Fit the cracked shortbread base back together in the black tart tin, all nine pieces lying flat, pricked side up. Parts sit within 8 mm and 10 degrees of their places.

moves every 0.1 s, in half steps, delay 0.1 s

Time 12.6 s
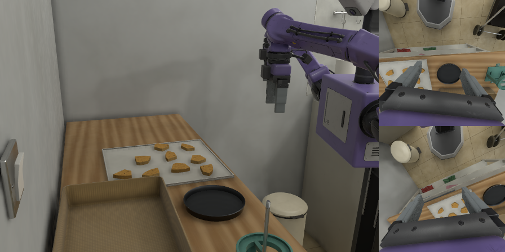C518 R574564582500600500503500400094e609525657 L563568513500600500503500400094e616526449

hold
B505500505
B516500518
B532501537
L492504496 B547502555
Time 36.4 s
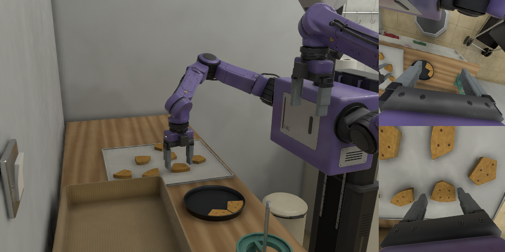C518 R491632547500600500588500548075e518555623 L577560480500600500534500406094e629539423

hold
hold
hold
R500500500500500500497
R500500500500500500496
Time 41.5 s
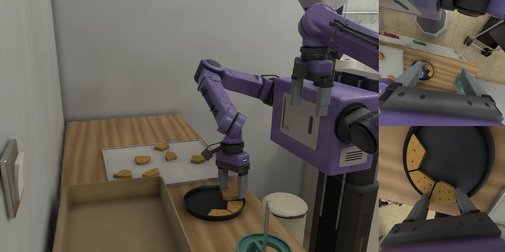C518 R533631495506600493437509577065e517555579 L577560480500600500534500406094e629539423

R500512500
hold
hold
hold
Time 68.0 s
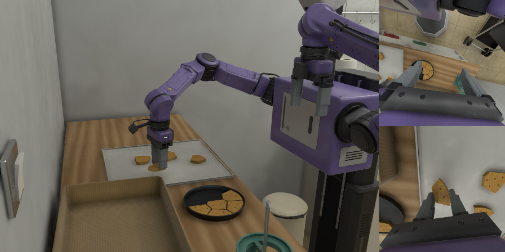C518 R479624530499600502454498589038e515551602 L576560480500600500534500406094e629539423

R625496430506570502500
R629500429508572502500
R629504429506572500500
R623508432506570500500
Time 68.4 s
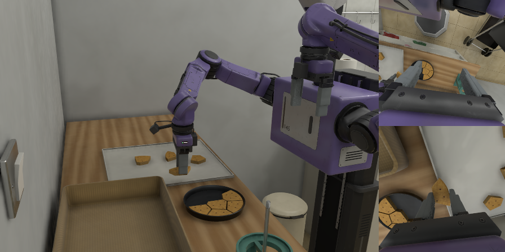C518 R499624519499600506493494600038e517548593 L577560480500600500534500406094e629539423

R611512438506564498500
R593516447504554498500
R572518460504542498500
R551516471502530498500
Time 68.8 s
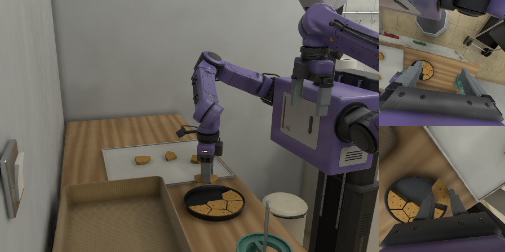C518 R517626508503600510528490595038e518550583 L577560479500600500534500406094e629539423

R531512482500518500500
R516508491500510500500
hold
hold
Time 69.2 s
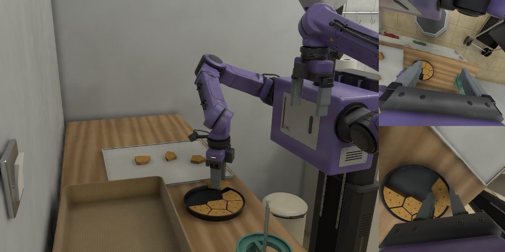C518 R523628505504599510539489592038e518551581 L577560480500600500534500406094e629539423

R500500500
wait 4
R500502500
R500506502
R498512502500498500500
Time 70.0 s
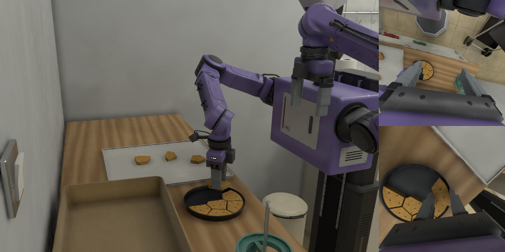C518 R523628505504599510539489592038e518551580 L577560480500600500534500406094e629539423

R498514502
R498514500
R500514500
R500514500
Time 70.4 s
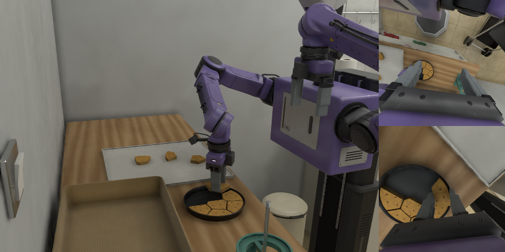C518 R523631505504599510538489592038e518552580 L577560480500600500534500406094e629539423

R500512500
R500508500
hold
hold
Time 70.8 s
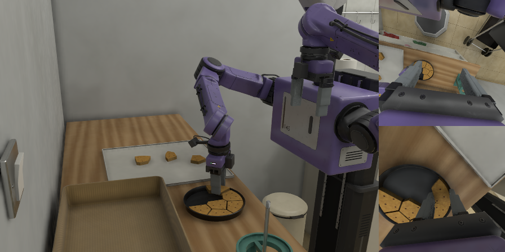C518 R523632505504599510538489592038e518553580 L577560480500600500534500406094e629539423

hold
R502500500500500500529
hold
hold
hold
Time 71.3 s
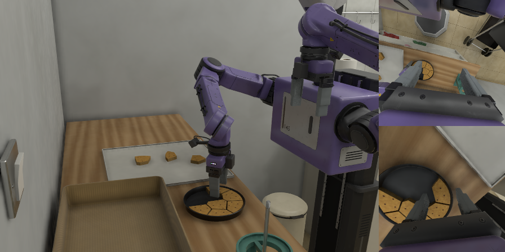C518 R523632505504599510538489592067e518553580 L577560480500600500534500406094e629539423

R500496500
R500484502
R498470504
R495462516498500500500
R492462534
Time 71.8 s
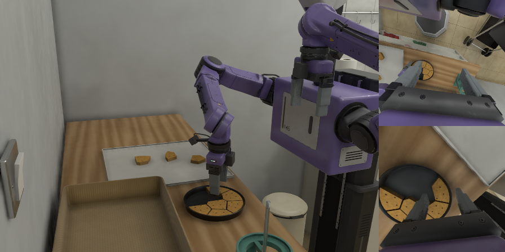C518 R523629506504599510538489592067e518551581 L577560479500600500534500406094e629539423

R485468561496500500500
R480476583496500500500
R473486607496500502500
R468492626496500502500
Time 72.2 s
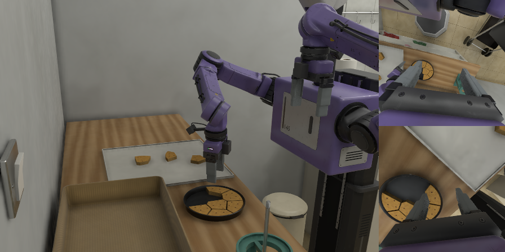C518 R520624518503600507538492592067e517548595 L577560479500600500534500406094e629539423

R467496638494500502500
R465500644494500502500
R465504646494502502500
R467510642496500502500
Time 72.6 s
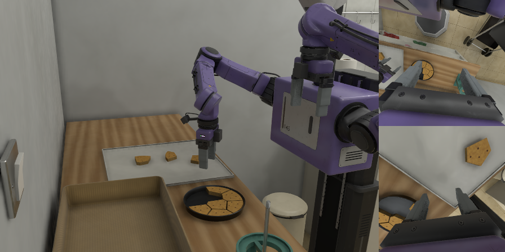C518 R514624541501600503538497592067e519548621 L577560480500600500534500406094e629539423

R470514630496500502500
R474520611
R478522589498500502500
R483522565
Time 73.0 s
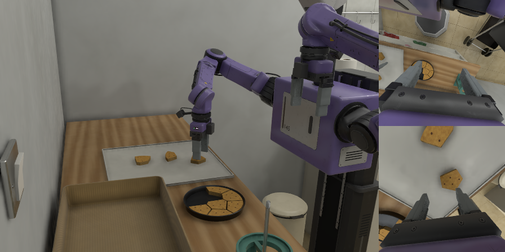C518 R509627561500600500538500592067e527553641 L577560480500600500534500406094e629539423

R490518543
R493514522
R497508510500500500500
hold
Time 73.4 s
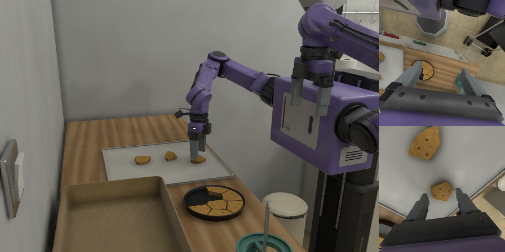C518 R508629567500600500538500592067e530555645 L577560480500600500534500406094e629539423

hold
hold
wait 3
R500504500
R500508500
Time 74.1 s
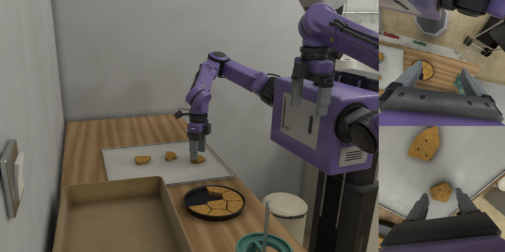C518 R508629567500600500538500592067e530556646 L577560480500600500534500406094e629539423

R500516500
R500518500
R500518500
R500514500
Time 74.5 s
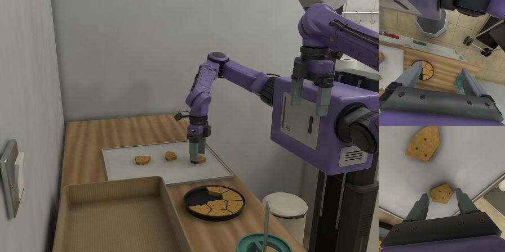C518 R508632567500600500538500592067e529556645 L577560480500600500534500406094e629539423

hold
hold
hold
R500500500500500500497
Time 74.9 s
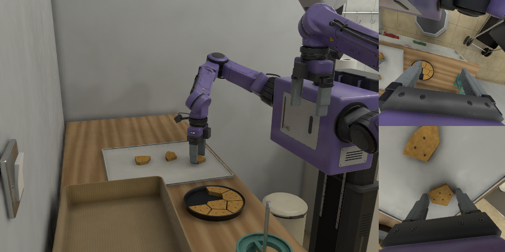C518 R508633567500600500538500592067e529557645 L577560480500600500534500406094e629539423

R500500500500500500496
hold
R500500500500500500497
hold
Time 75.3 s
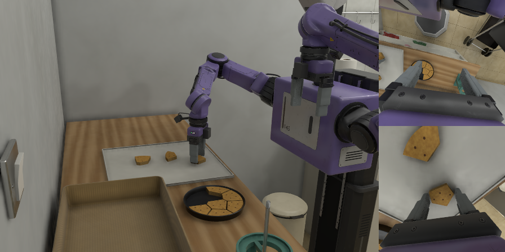C518 R508633567500600500538500592060e529557645 L577560480500600500534500406094e629539423

R500500500500500500497
hold
R500500500500500500497
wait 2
R500496500500500500496
R502484500500500500508
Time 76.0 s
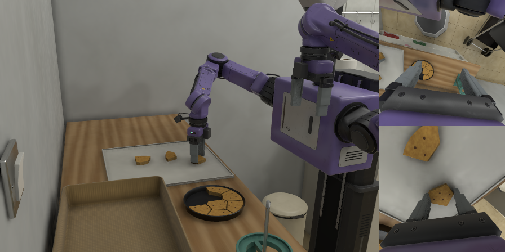C518 R508633567500600500538500592057e529557645 L577560480500600500534500406094e629539423

R502470500
R501460490500494502500
R503458480500484500500
R504464460500468500500
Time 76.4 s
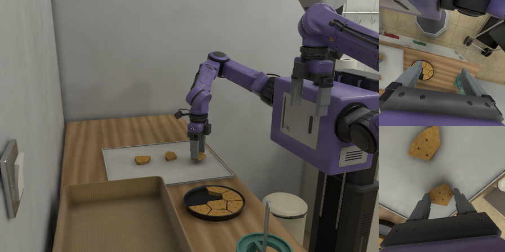C518 R508628565500600500536500593057e530555645 L577560480500600500534500406094e629539423

R507472442498454500500
R510484423498440500500
R511490409498428500500
R511496399496420500500
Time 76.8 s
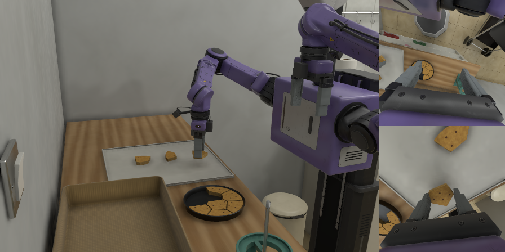C518 R509624554500600499505501600057e525550635 L577560480500600500534500406094e629539423

R513498395496416500500
R515500393496416498500
R515500393496416498500
R515500393496414498500
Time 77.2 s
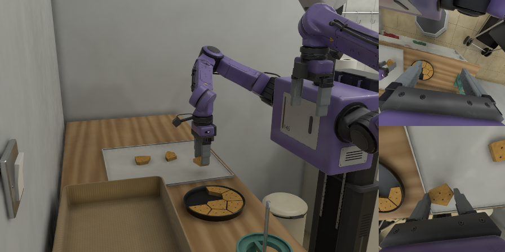C518 R512624537501600498458502591057e519547618 L577560480500600500534500406094e629538423

R515500393496414498500
R515500393496414498500
R513500393496414498500
R513502393496416498500
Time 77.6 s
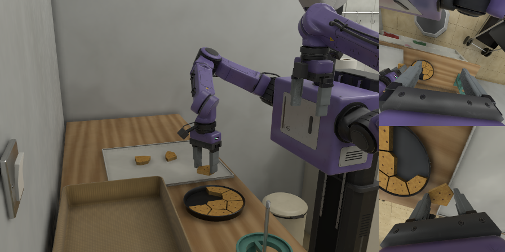C518 R514624519504600498419504559057e517548601 L577560480500600500534500406094e629538423

R513506397498416498500
R513510405498422498500
R512514415498430498500
R509516433498446498500
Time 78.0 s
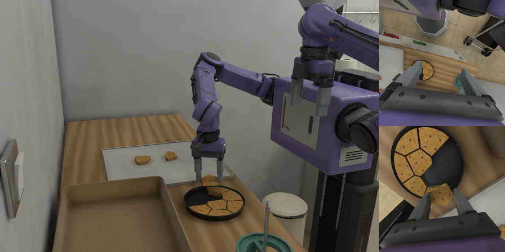C518 R516625504506600499403506521057e517550588 L577560479500600500534500406094e629538423

R505518450500460498500
R502514468500474500500
R501512482500484500500
hold
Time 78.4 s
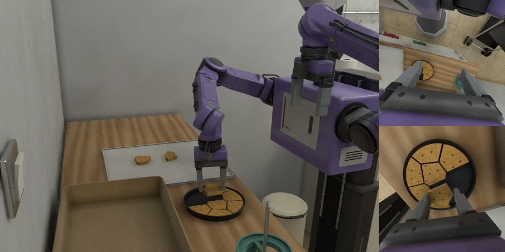C518 R517628495507600501400507497057e519553576 L576560479500600500534500406094e629539423

hold
hold
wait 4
R500502500
R498506500
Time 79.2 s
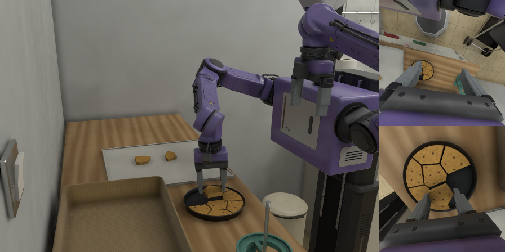C518 R517628495507600501400507496057e519553576 L577560480500600500534500406094e629539423

R498512500
R498514500
R500516500
R500514500
